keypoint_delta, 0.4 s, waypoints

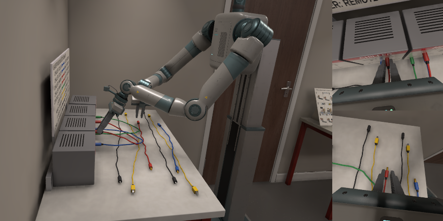R -119 538 1590, -10 87 49, 98 0 20, 20. L -279 499 1190, -49 87 -13, -25 0 97, 14. Base. Camera 598, 3 29 96, 99 -11 0

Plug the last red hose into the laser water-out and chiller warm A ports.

R501500500 L501499500496500515504500486 B500500500
